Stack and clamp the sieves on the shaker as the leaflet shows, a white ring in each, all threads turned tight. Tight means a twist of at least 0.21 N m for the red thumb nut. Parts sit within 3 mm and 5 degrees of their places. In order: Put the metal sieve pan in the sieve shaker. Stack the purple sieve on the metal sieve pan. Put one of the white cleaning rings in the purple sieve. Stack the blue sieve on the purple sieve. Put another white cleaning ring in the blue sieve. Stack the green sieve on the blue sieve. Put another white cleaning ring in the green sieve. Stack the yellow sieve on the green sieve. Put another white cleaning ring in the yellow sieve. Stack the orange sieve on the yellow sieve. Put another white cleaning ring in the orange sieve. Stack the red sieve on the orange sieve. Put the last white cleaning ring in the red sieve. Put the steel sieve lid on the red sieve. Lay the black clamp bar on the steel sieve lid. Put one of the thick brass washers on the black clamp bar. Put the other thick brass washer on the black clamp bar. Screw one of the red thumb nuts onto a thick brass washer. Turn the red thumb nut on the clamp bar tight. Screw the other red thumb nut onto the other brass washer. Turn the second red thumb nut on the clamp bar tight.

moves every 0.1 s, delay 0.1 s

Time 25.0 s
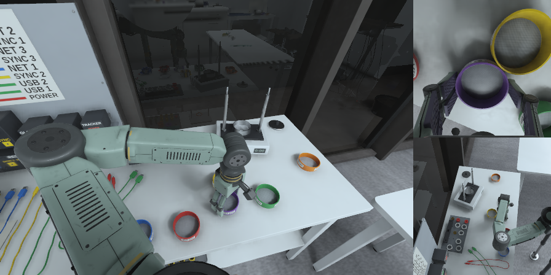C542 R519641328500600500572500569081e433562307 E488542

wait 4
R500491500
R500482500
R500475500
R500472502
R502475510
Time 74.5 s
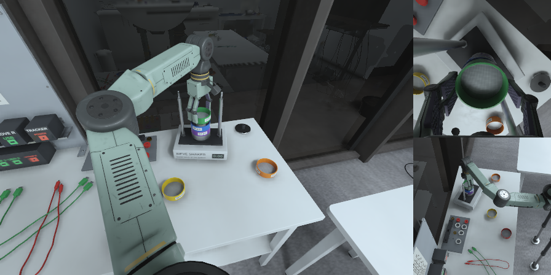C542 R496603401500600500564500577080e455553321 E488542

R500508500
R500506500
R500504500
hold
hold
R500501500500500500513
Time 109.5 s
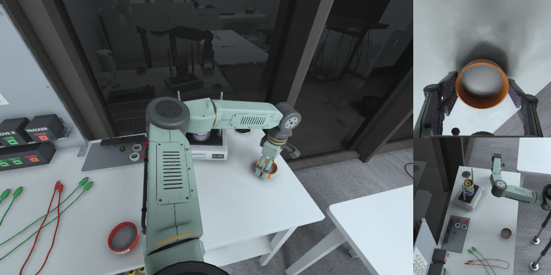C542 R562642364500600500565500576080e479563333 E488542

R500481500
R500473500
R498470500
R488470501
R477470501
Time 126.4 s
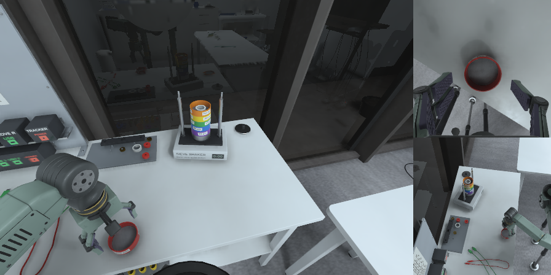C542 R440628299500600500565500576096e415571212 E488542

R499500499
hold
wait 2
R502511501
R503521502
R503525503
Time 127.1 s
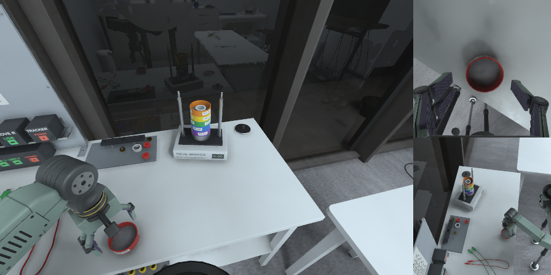C542 R440630299500600500565500576096e415572212 E488542

R502525502
R501519501
R501512500
R500506500
hold
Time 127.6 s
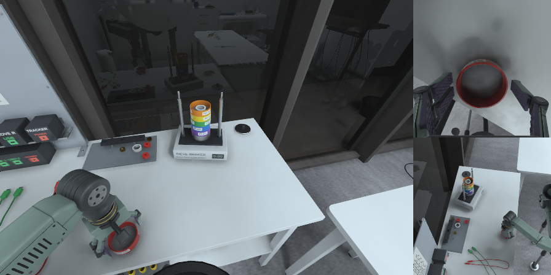C542 R441641299500600500565500576096e414577213 E488542

hold
R500499500500500500479
hold
hold
hold
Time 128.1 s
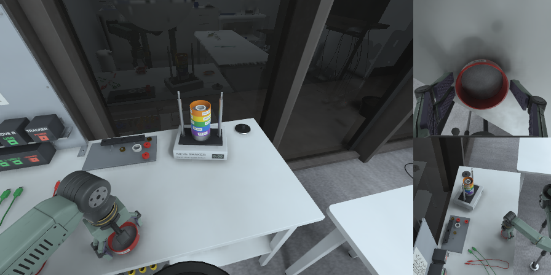C542 R441642299500600500565500576090e414578213 E488542

hold
hold
hold
R500500500500500500494
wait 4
R500491500
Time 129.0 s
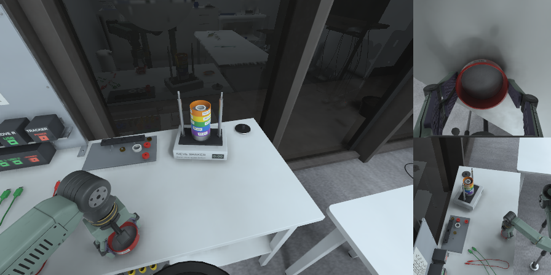C542 R441642299500600500565500576080e414577213 E488542

R500482500
R500474500
R501470502
R506470510
R511473521
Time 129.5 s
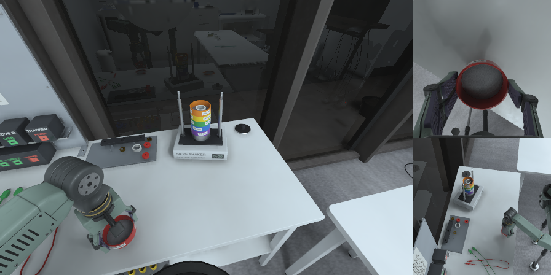C542 R441629300500600500564500576080e415572213 E488542

R516473531
R521473539
R523474542
R522474541
R522473541
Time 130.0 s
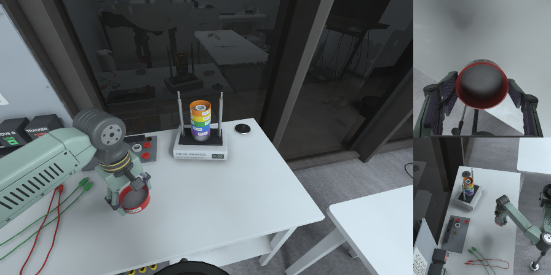C542 R452614319500600499565501576080e410561237 E488542

R522474540
R522474541
R523473541
R522473541
R522474540
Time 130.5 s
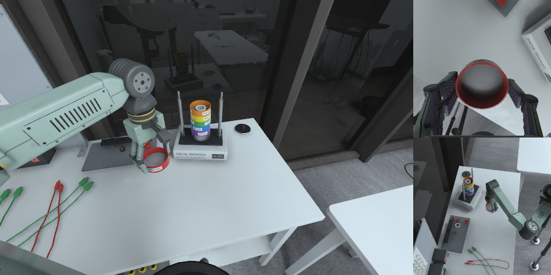C542 R464599342500600499565501576080e415551265 E488542

R522475541
R523476542
R523479542
R524481544
R524485545
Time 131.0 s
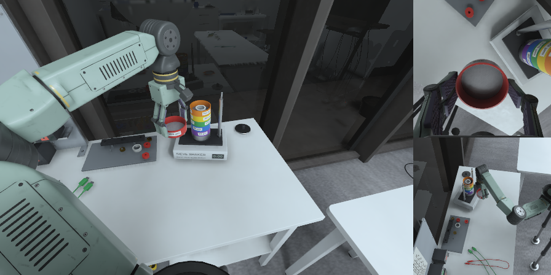C542 R477586365500600499565501576080e427543289 E488542

R525489546
R525493547
R525496547
R522499542
R517501533
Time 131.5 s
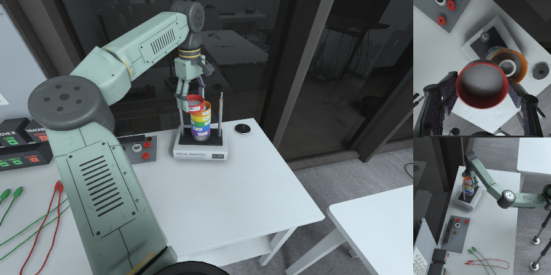C542 R491581390500600499565501576080e448542312 E488542

R512501524
R506501515
R503501509
R501501504
R500500502
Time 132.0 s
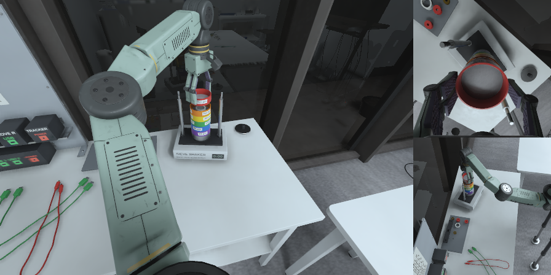C542 R496581400500600500565500576080e461544321 E488542

hold
hold
hold
R500507500
R500513499
R500514500
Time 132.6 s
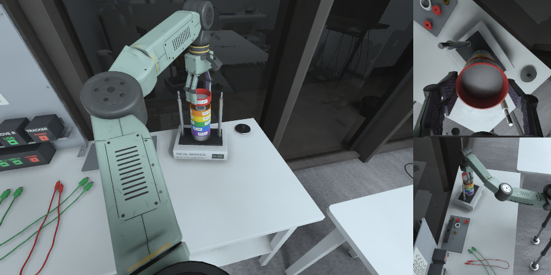C542 R496582401500600500565500576080e461545321 E488542

R500510500
R500508500
R500506500
hold
R500501500
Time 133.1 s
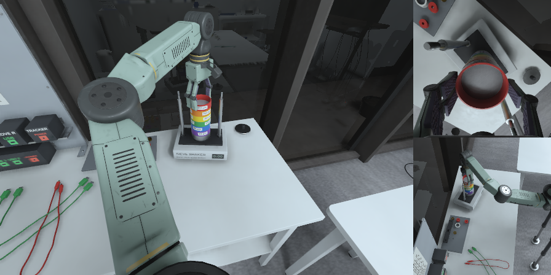C542 R496588401500600500565500576080e459547321 E488542

hold
hold
R500501500500500500513
hold
hold
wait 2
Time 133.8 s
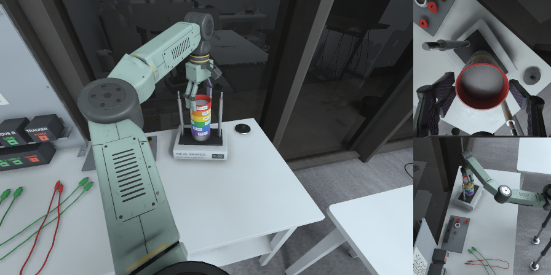C542 R496588401500600500565500576093e459547321 E488542

hold
R500495500
R500487500
R499482499
R497481497
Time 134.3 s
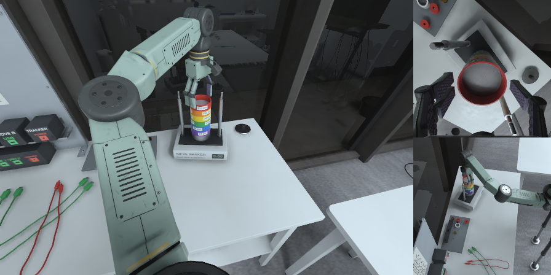C542 R496584401500600500565500576093e460546321 E488542

R490484492
R479489482
R469496475500500500460
R462501472500500500460
R458506473499499500460
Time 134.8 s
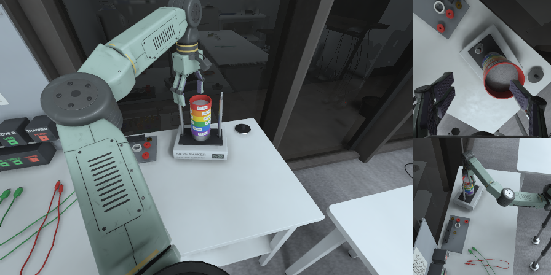C542 R485578392500600501565500576092e452542314 E488542

R456512477499498499460e468501472
R455517483499498499465e471506473
R455520488499498500500
R455524492499498500500
R455527496500498500500
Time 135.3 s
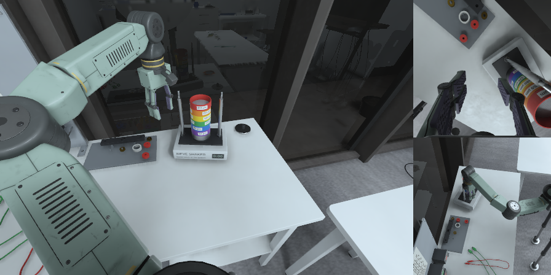C542 R461586382500600500562500578051e434544299 E488542

R456527498500498500500
R457527499500497501500
R457528499500497501500
R456529499500497500500
R457527500500498500500
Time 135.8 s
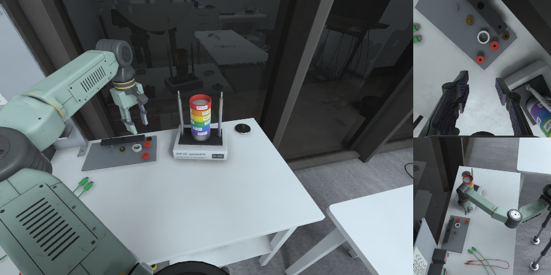C542 R436602381500600500558500581047e425553293 E488542

R456527499500498501500
R456528499500497501500
R458528499
R458528499500498500500
R456528500501498500500
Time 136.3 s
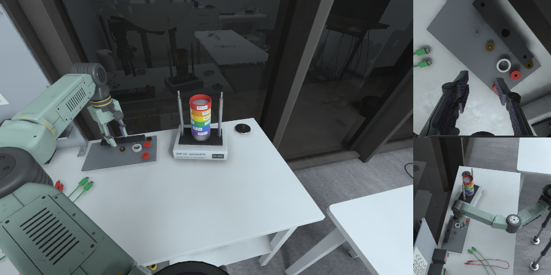C542 R412617380500600499555500584047e422562291 E488542

R461524500501498501500
R468520499
R477515500500499501500
R485510501
R492505501
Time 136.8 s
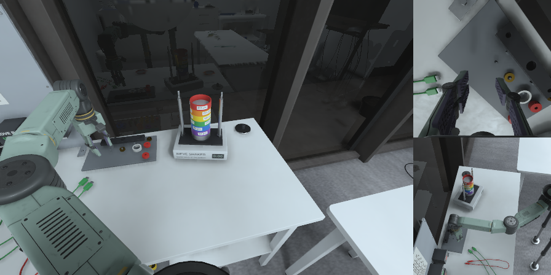C542 R395629380501600499552500585047e422570294 E488542

R496502500
R497501500
hold
hold
hold
B500498500
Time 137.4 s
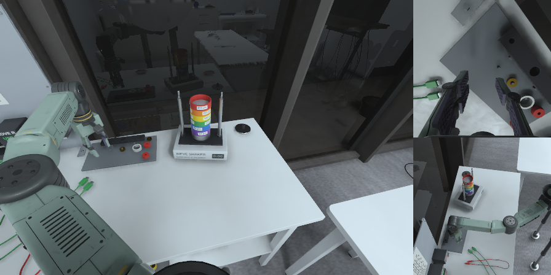C542 R393630380500600500552500585047e423571295 E488542

B502492500
B504484500
B506476500
B507469500
B507465500
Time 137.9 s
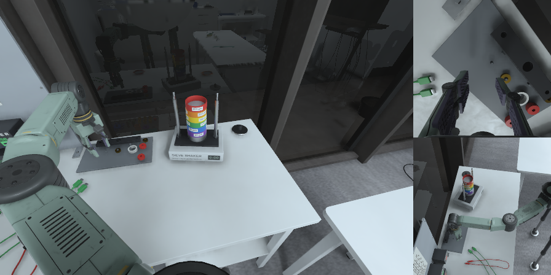C542 R393630380500600500552500585047e423571295 E488542

B508464500
B508465500
B507467500
B506471500
B505478500
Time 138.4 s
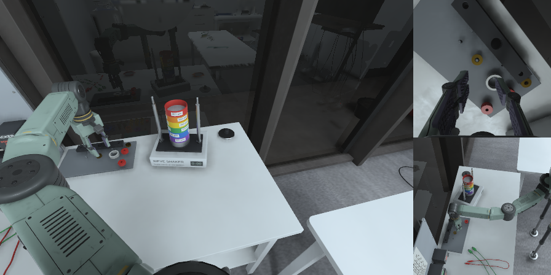C542 R393630380500600500552500585047e423571295 E488542

B503487500
B501495500
hold
hold
hold
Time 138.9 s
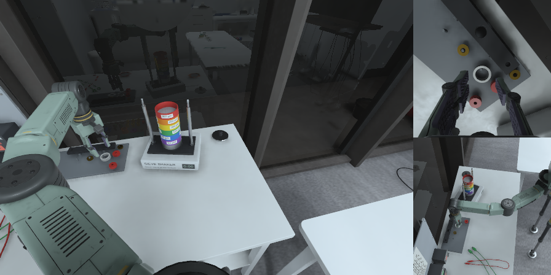C542 R393630380500600500552500585047e423571295 E488542

hold
R501508500
R501517500
R500521500
R500520500
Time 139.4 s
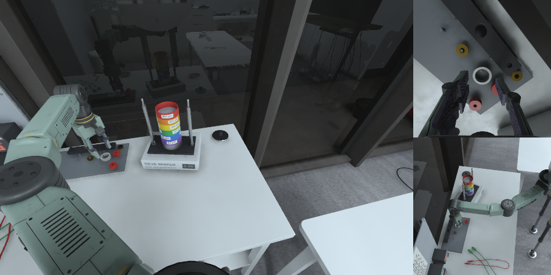C542 R393633380500600500552500585047e422573295 E488542

R500514500
R500509500
R500505500
hold
hold
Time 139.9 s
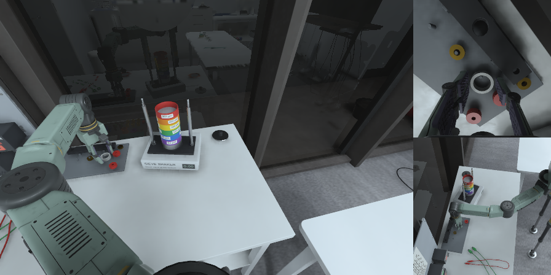C542 R393641380500600500552500585047e422576295 E488542

R500500500500500500484
hold
hold
hold
hold
hold
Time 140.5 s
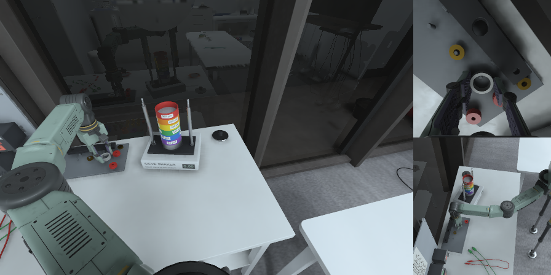C542 R393641380500600500552500585038e422576295 E488542

hold
hold
R500492500
R500484500
R501476500
R503472500
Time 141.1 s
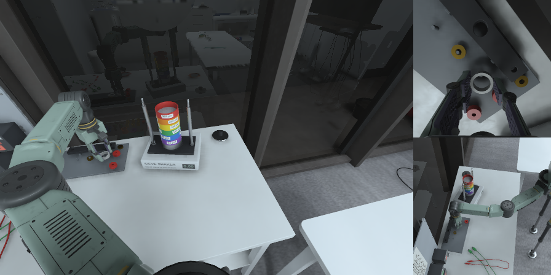C542 R393637380500600500552500585038e422574295 E488542

R511467497500501500500
R521467494
R528465493500502499500
R533464492500502499500
R535464491499502499500
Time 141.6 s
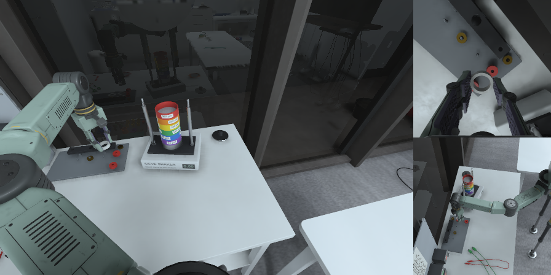C542 R401619378500600500554500584038e420565290 E488542

R536464491499503499500
R537463492
R535464492500502499500
R535464491500503499500
R536464492499503499500
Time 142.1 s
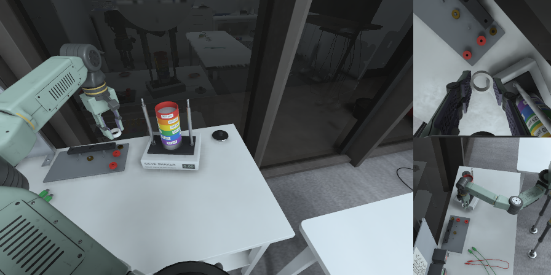C542 R421599373500600500557500582038e420553284 E488542

R538465495499503499500
R541467500
R542472506500502500500
R543477512500503500500
R542484520
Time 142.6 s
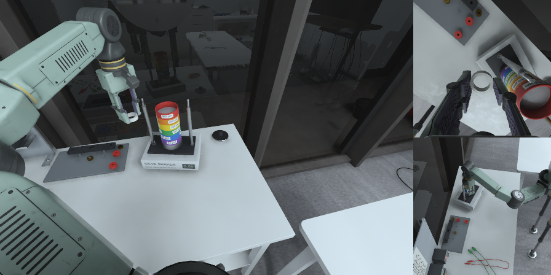C542 R442581372500600500561500579038e426543287 E488542

R541490525500502500500
R535495524500502500500
R526498521
R516500515
R511500510500501500500
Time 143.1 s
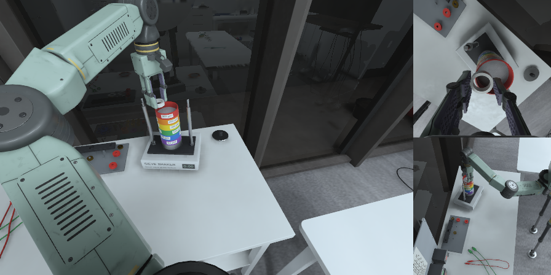C542 R462575384500600500564500577038e438540301 E488542

R506500505
R503500503
R501500501501500500500
hold
hold
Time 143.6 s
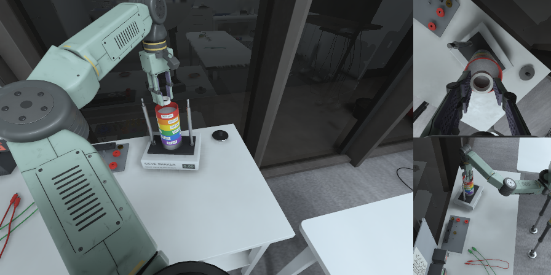C542 R466575387500600500565500576038e441541304 E488542

hold
R502507501
R503514502
R502516502
R501514501
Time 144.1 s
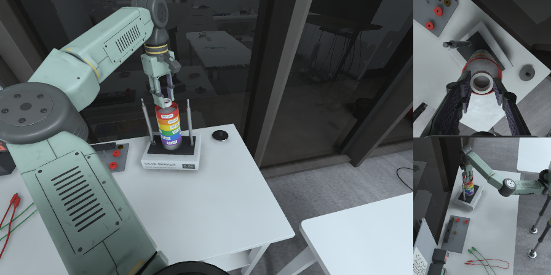C542 R466578387500600500565500576038e440542305 E488542

R500512500
R499511500
R499510500
R500507500
R501504500
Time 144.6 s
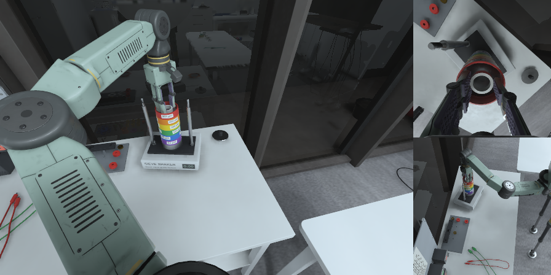C542 R466585388500600500565500576038e438545304 E488542

hold
R500500500
hold
R500500500500500500510
R500500500500500500504
hold
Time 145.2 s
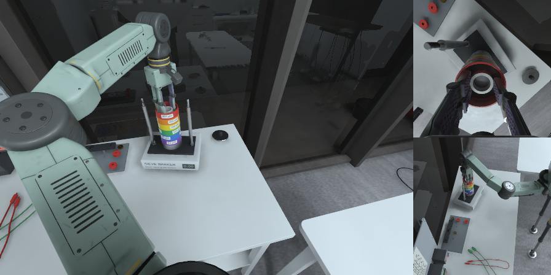C542 R467586388500600500565500576038e438545304 E488542

hold
hold
hold
R500491500
R500483500
R502480501
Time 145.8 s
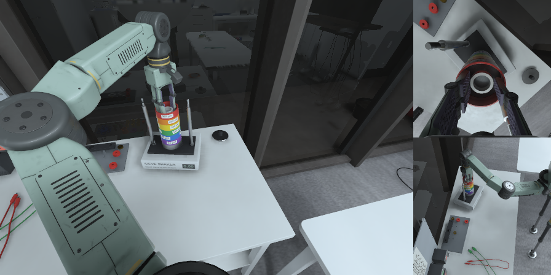C542 R467585388500600500565500576042e438545304 E488542

R505481504
R514488511
R524495519
R533502527
R538507531500500500500
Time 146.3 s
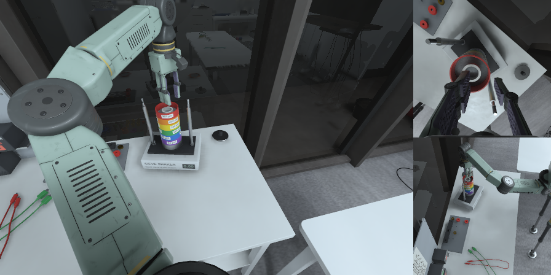C542 R473577392500600500565500576042e446542310 E488542

R540513530
R540518528
R538525525
R536532522
R532539518
